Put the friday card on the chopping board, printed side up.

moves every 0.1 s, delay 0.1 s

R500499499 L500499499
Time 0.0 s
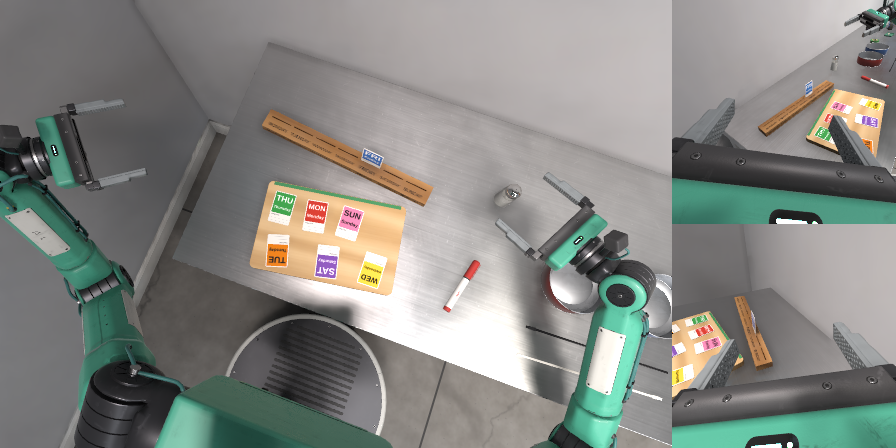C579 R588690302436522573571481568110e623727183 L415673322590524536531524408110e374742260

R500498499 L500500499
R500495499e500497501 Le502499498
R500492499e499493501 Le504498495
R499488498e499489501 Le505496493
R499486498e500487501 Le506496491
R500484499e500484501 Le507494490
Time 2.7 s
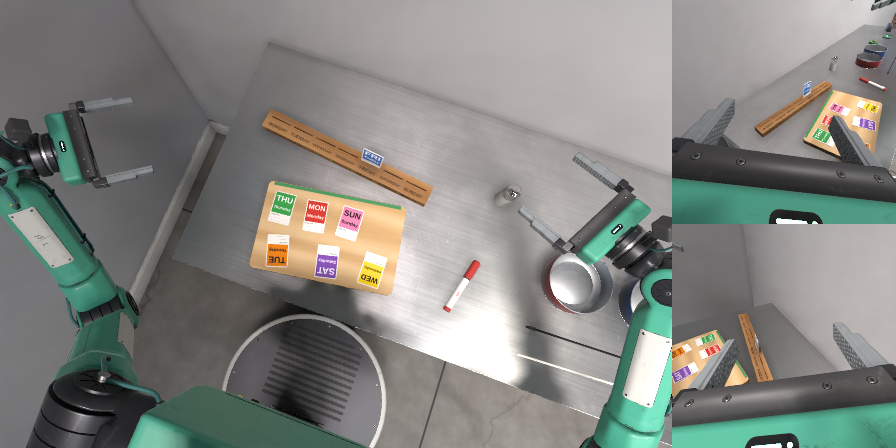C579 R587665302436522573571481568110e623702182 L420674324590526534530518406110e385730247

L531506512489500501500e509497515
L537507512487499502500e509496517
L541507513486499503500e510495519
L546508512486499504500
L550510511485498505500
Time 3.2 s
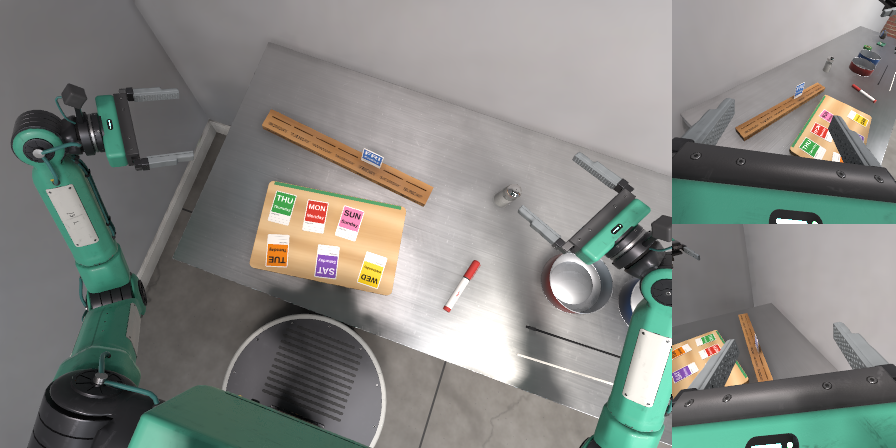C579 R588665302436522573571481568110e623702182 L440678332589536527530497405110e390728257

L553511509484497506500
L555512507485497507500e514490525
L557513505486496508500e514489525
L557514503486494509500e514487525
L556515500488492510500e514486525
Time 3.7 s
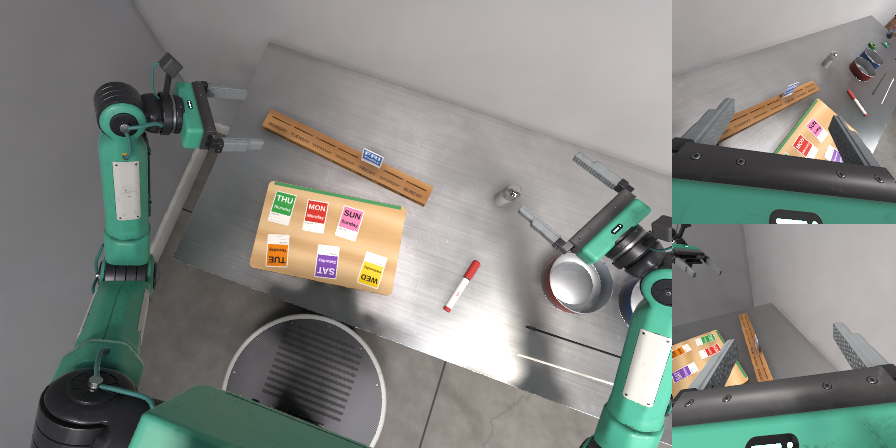C579 R588666302436522573571481568110e623702182 L469685337582553519538474411110e397722270

L554517497490491511500e514485525
L552519495492491511500e515484524
L548520494494490511500e515482523
L544521493496489511500e514481523
L539521493498488511500e513480522
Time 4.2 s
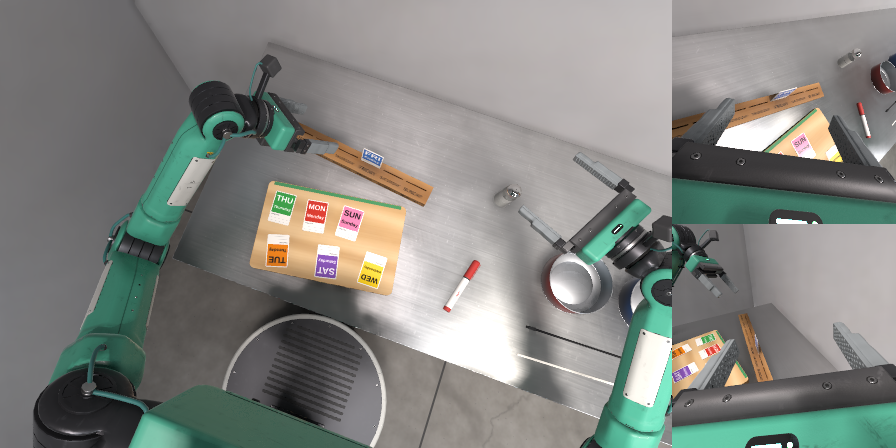C579 R588666302436522573571481568110e623702182 L498696336566572522558470424110e404714282

L534521493500488510500e513480521
L530521493502488509500e512480519
L525521495503488508500e511481518
L520520496504489506500e510481516
L516519497506490505500e508482514
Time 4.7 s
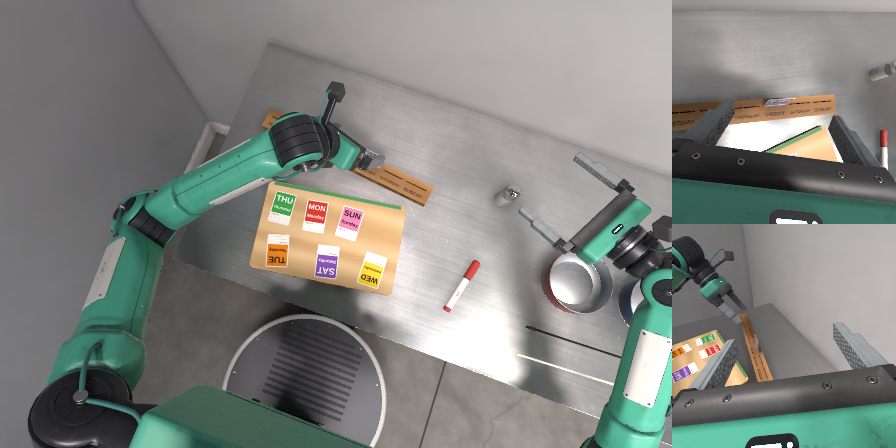C579 R588666302436522573571481568110e623702182 L515708334546581536578483439110e410703292

L512517498506491504500e508483513
L509516499506492504500e507485511
L506514499506493503500e506485510
L504512500506494502500e505487508
L502510501506495501500e504489507
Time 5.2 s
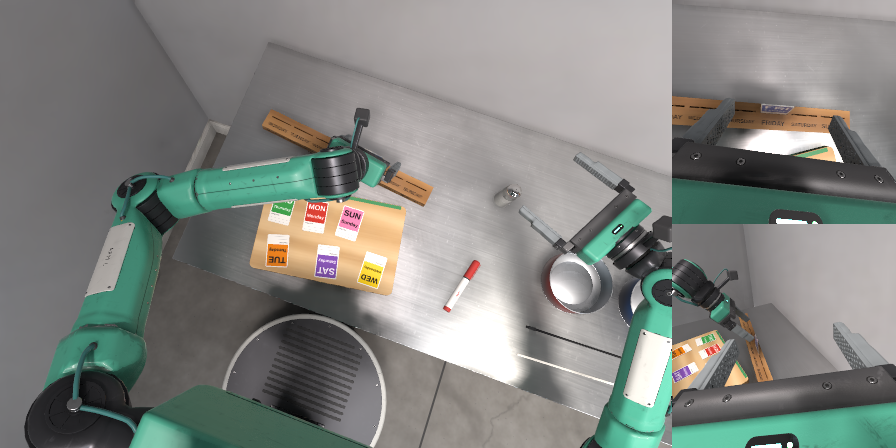C579 R588666302436522573571481568110e623702182 L521717334533579551587495451110e413695298

L501508501505497501500e503490506
L500506501504497501500e503492505
L500503500e503495503
L500502499501499500500e501497502
hold
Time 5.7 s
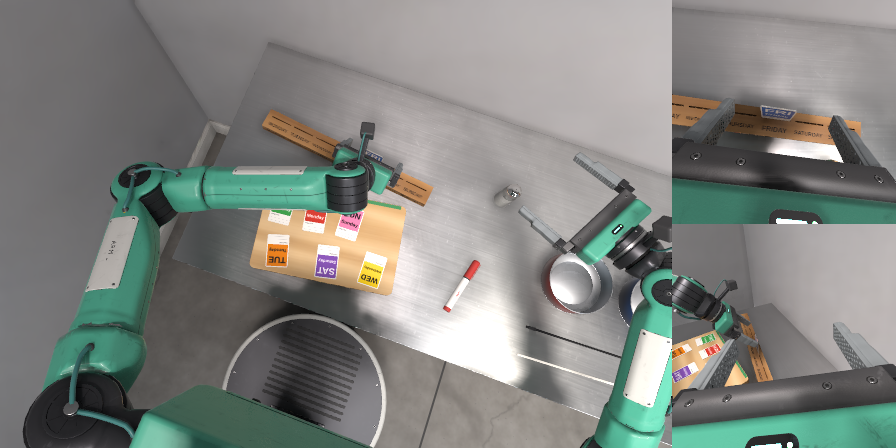C579 R588666302436522573571481568110e623702182 L522721335529576558590500456110e415691300

hold
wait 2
L498498499
L497498499
hold
hold
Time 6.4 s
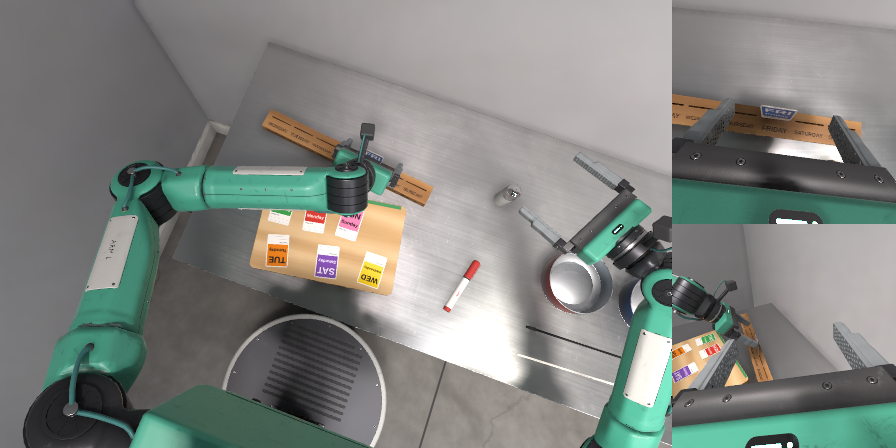C579 R588666302436522573571481568110e623702182 L522721335529576559590500456110e414691300

L499499499
hold
L499500499500500499496
L499504501
L499509503501500500496
L499515505501499499500
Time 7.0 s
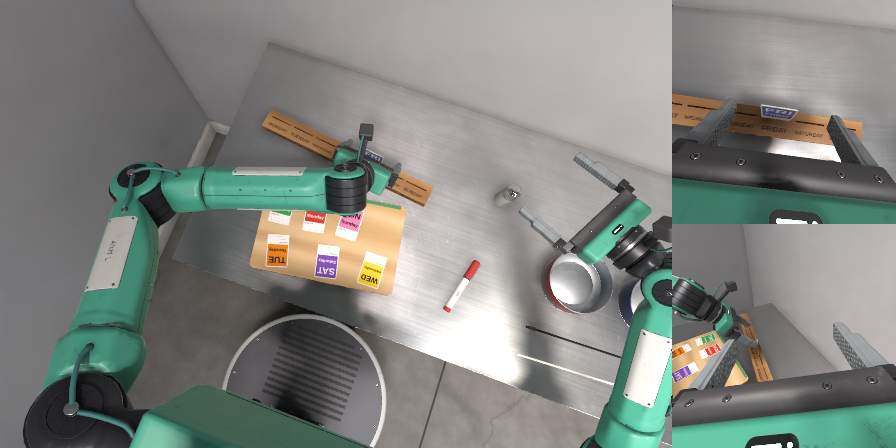C579 R588666302436522573571481568110e623702182 L522723335529575559590500456102e414692300

L499519505501499499496
L499519503
L499515501500500499496
L499510500
L498506500500500500496
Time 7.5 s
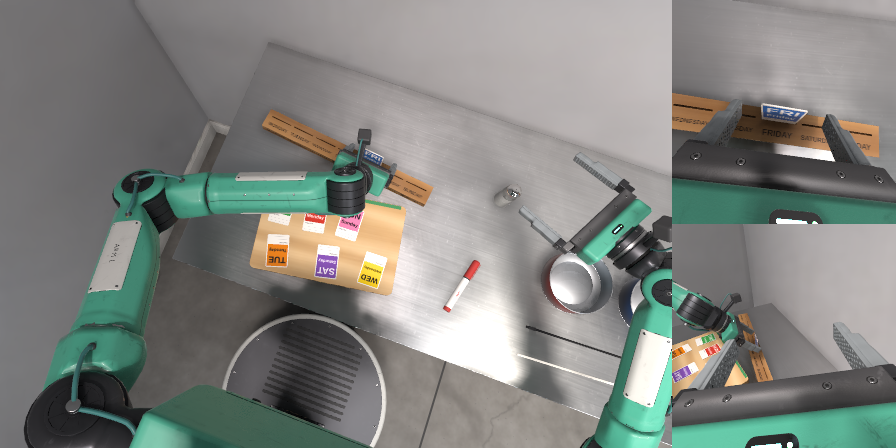C579 R588666302436522573571481568110e623702182 L522732337529575560590499457094e413696298

hold
L499499499501500500496
hold
L499499499500500500496
hold
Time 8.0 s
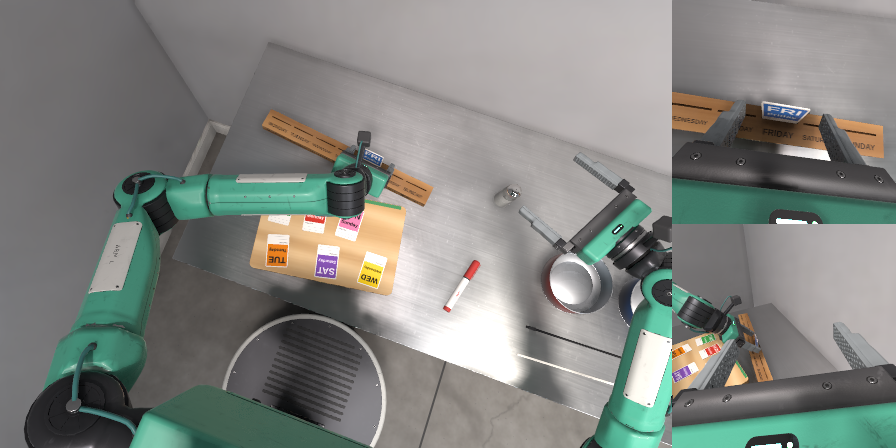C579 R588666302436522573571481568110e623702182 L522733337529574560590500457082e413696297

L499499500500500500496
hold
L499499499500500499496
hold
L498499499500500500496
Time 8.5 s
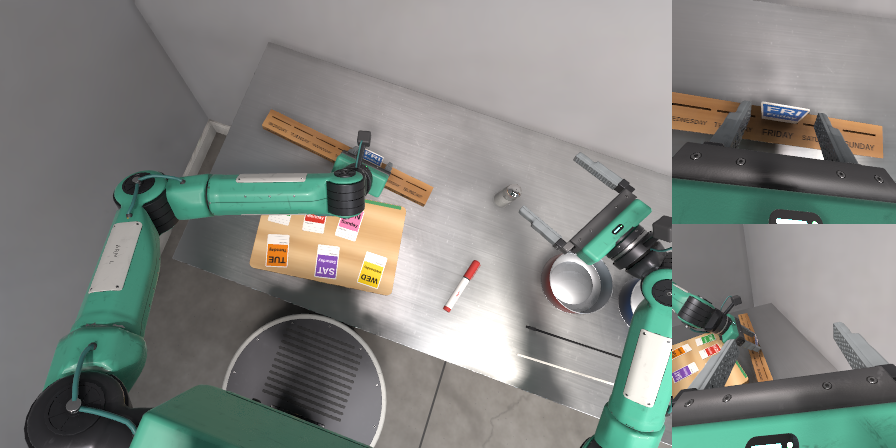C579 R588666302436522573571481568110e623702182 L522733337530574560590499457074e413697297

hold
L499499500500500500496
hold
L499499499500500500496
L499499499
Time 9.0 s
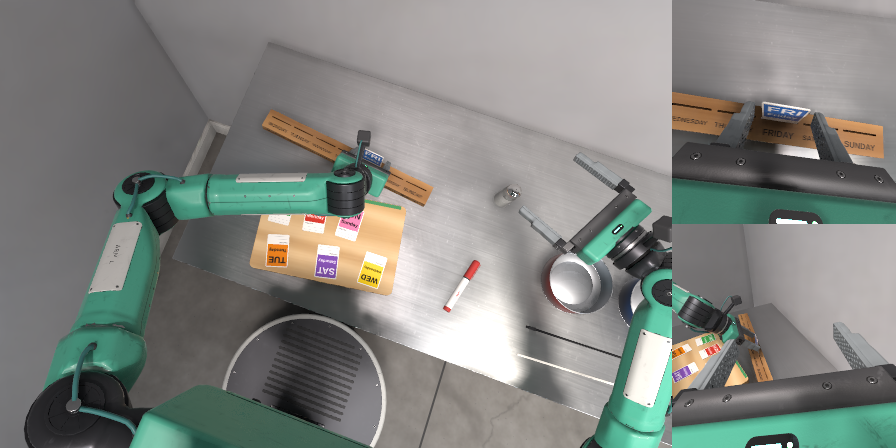C579 R588666302436522573571481568110e623702182 L522733337529575560590499457062e413696297

L499499499500500500496
hold
L499499500500500500496
hold
L499499499500500499496
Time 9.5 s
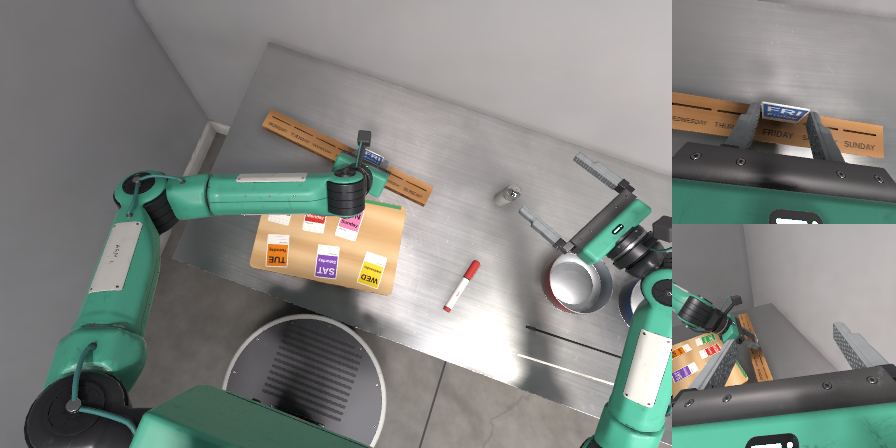C579 R588666302436522573571481568110e623702182 L522733337529575560590500457054e414696298

hold
L498499499500500500496
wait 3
L499499500500500500506
hold
hold
L499495499
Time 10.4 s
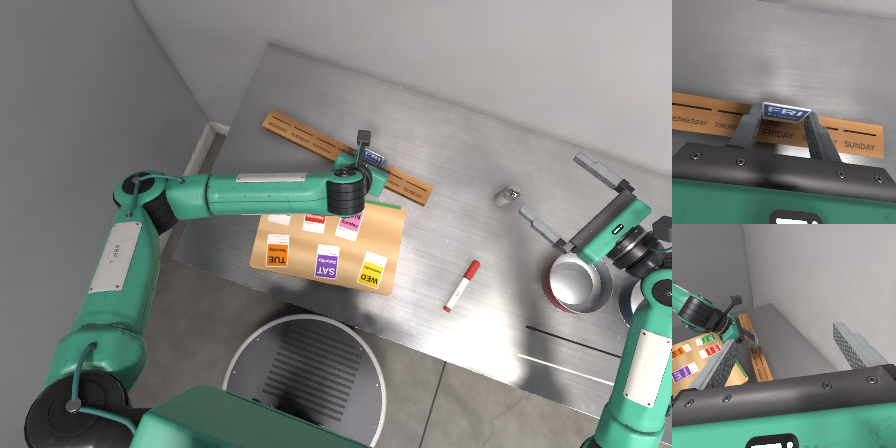C579 R588666302436522573571481568110e623702182 L522733337529575560590499457049e413696297

L499491500
L499486500
L499484499
L500485495496499502500
L501488491491499503500
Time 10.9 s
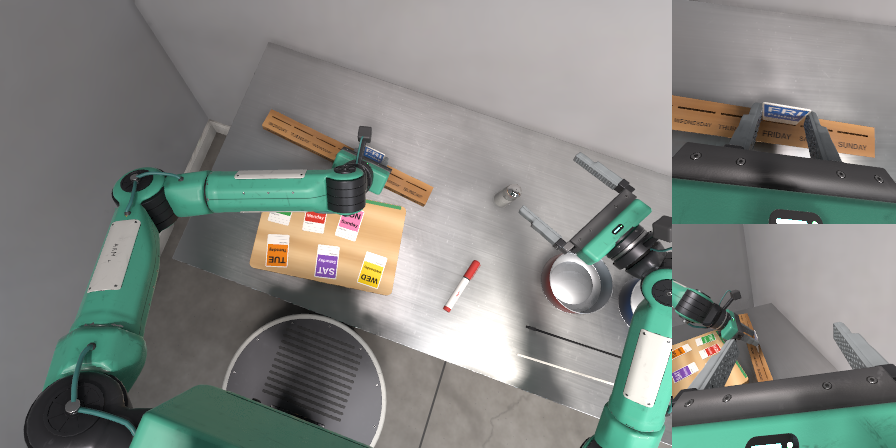C579 R588666302436522573571481568110e623702182 L522728337529575559590499457049e415694299

L502492488487498505500
L501496485484498506500
L502498483483498506500
L502499484483497506500
L503500483484497506500
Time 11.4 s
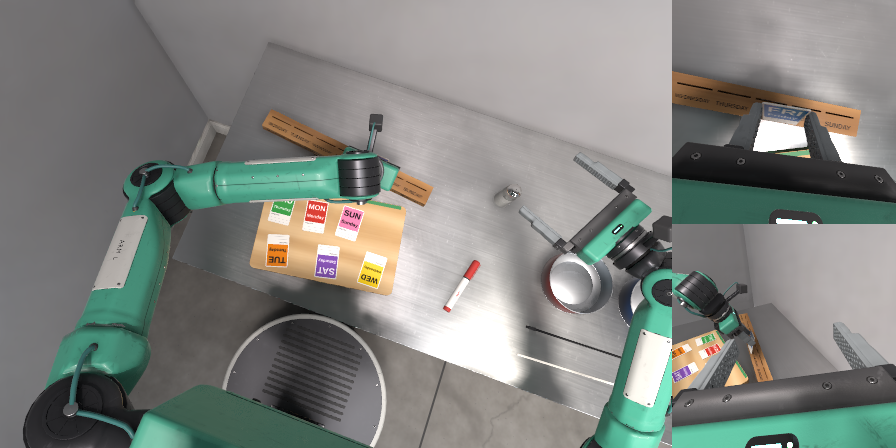C579 R588666302436522573571481568110e623702182 L524725330520591538592496461049e423691301

L502500483484498506500
L502500483483498506500
L502500484483497506500
L502501484484497506500
L503502484484498506500
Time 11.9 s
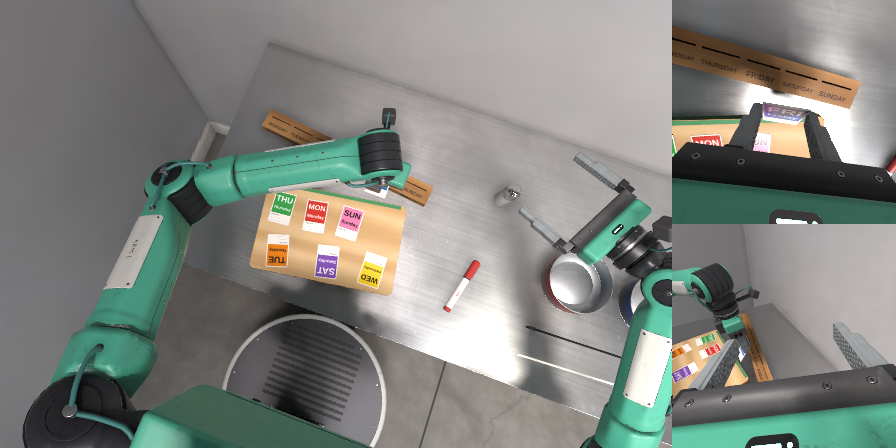C579 R588666302436522573571481568110e623702182 L526726321508599508594495467049e433691301

L503503484483498506500e517493501
L502503484483498506500e515487504
L502503484484497506500e514487503
L502504484484497506500e515489502
L502505484483498506500e515491501
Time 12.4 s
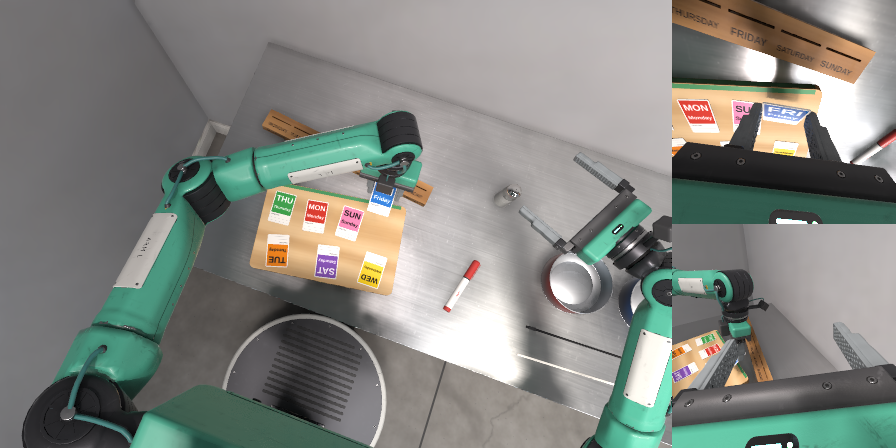C579 R588665302436522573571481568110e623702182 L528728313498597478596496474049e441686302

L503505484483498505500e516492500
L503505485484497505500e516493499
L503506485484497506500e518493498
L502508485484498506500e518496496
L502510486486498505500e518499495
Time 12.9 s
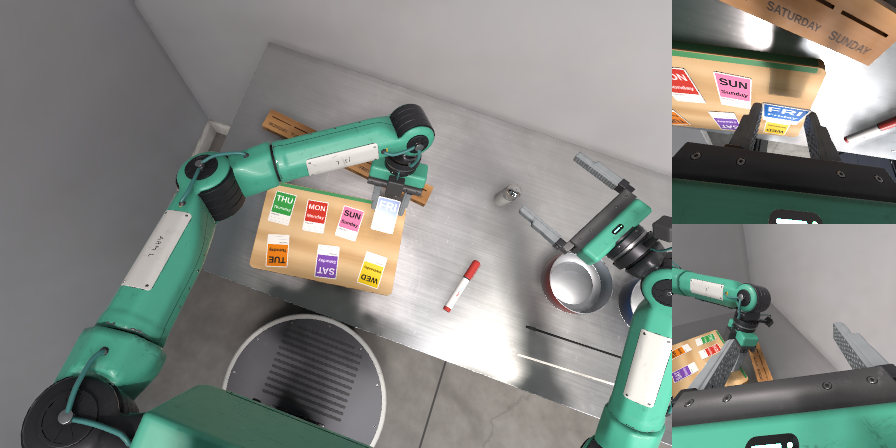C579 R588666302436522573571481568110e623702182 L530732305490585448598498479049e449683301

L501511490490498504500e514500495
L500509493493499502500e511499497
L499505497e506500498
hold
hold
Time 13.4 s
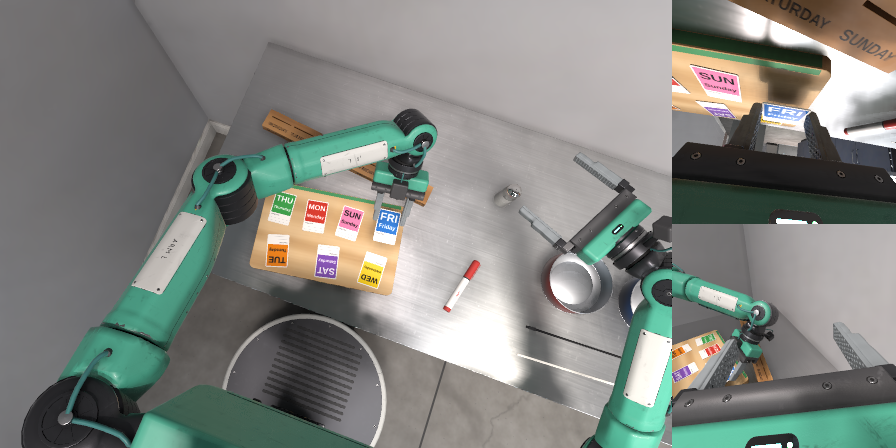C579 R588666302436522573571481568110e623702182 L531736301488576436598500481049e453683300

L498503500501499500500
L497508500
L496512500500498500500
L497513500500498500500
L498510500
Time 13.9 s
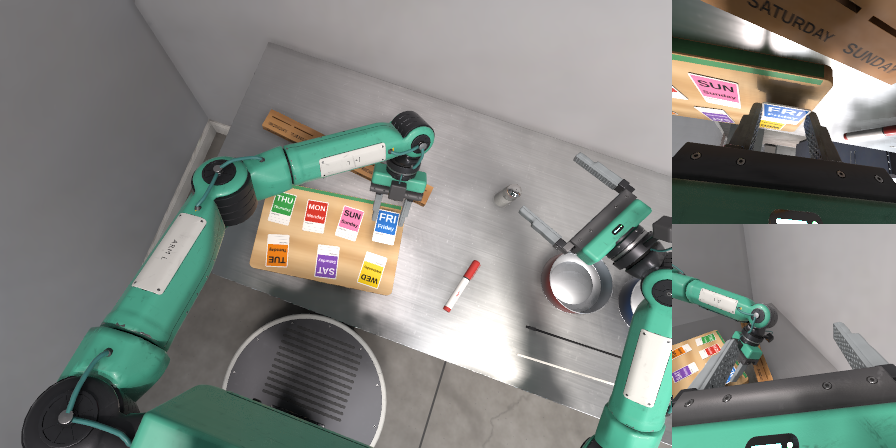C579 R588666302436522573571481568110e623702182 L530740301489576436599500483049e452685300

L499504500
L499501499
hold
hold
L499500499500500500515
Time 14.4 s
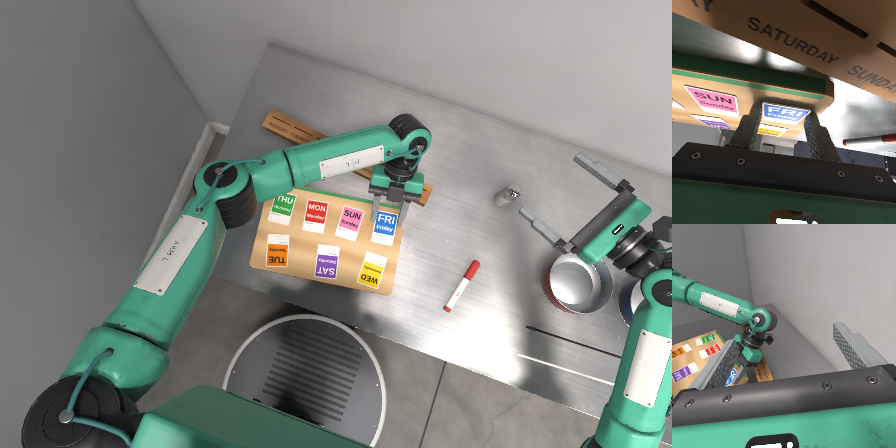C579 R588666302436522573571481568110e623702182 L530742302489576436599500484049e452685299

hold
hold
hold
L498496499
L498490499
L498482498503500499500
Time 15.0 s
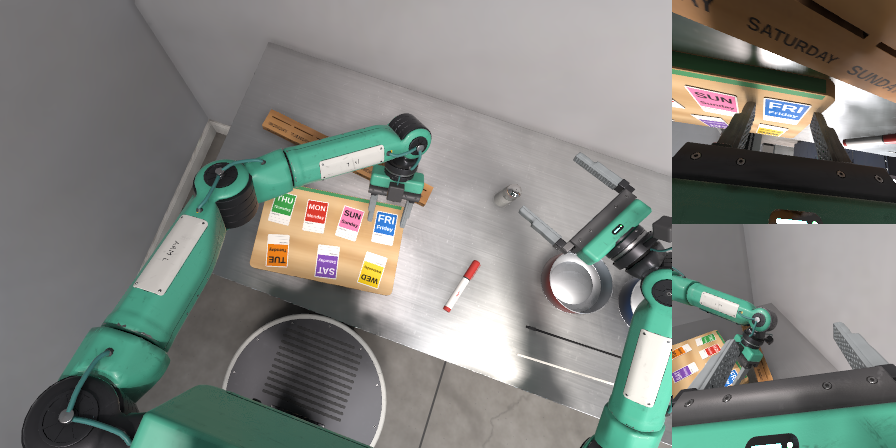C579 R588666302436522573571481568110e623702182 L530742302489576436599501484064e452685300

L498474496508500498500
L497472495513500498500
L497475494516500497500
L498478494517500497500
L498479493517500497500
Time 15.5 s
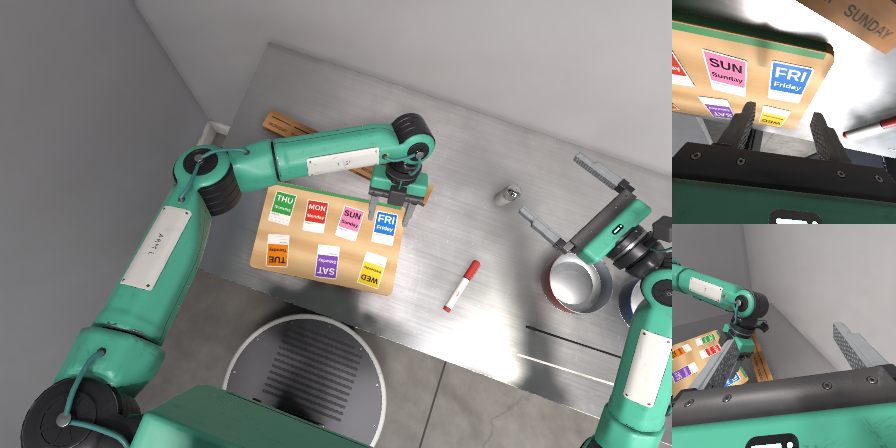C579 R588665302436522573571481568110e623702182 L530729299492588454599500484064e443677305

L497480491516500497500
L496479490515500496500
L496479490512500497500
L497481491508500499500
L498488493
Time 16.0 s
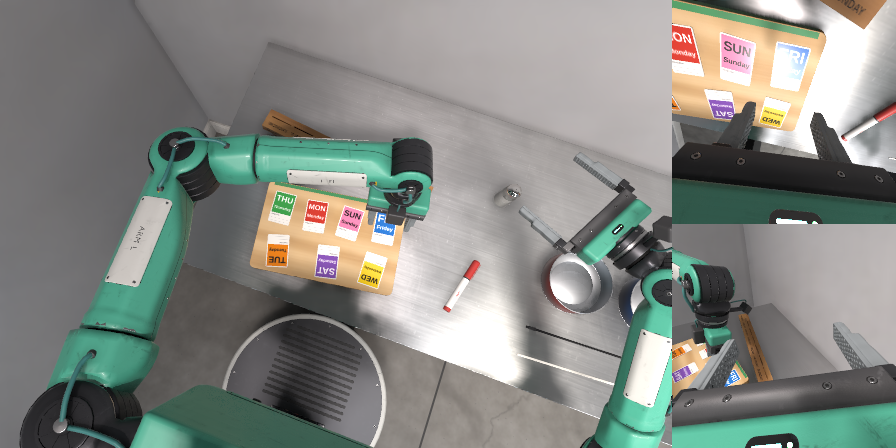C579 R588665302436522573571481568110e623702182 L529718295496598479599500484064e439669308

L498494496501500500500
hold
hold
hold
hold
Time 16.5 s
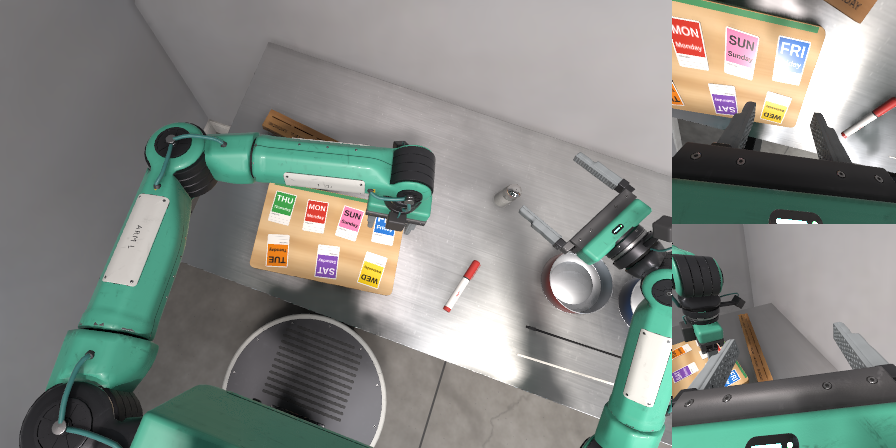C579 R588666302436522573571481568110e623702182 L529716294496598481599501484064e439668308

hold
hold
hold
hold
hold
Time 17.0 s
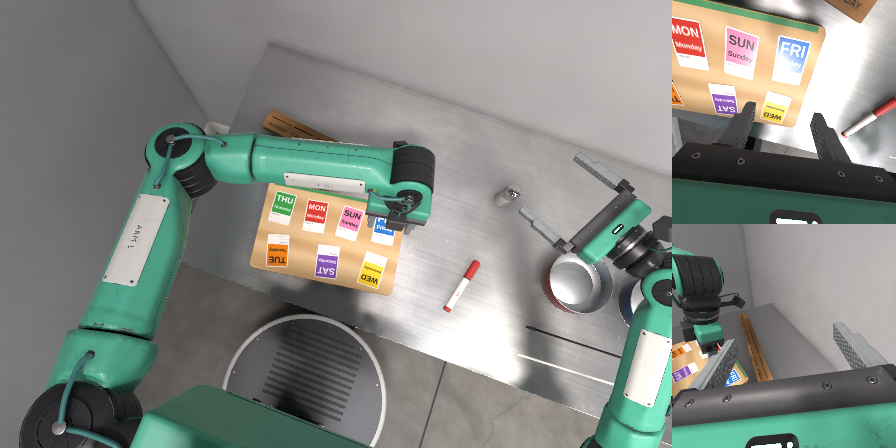C579 R588666302436522573571481568110e623702182 L529716294496598481599501484064e439668308

done
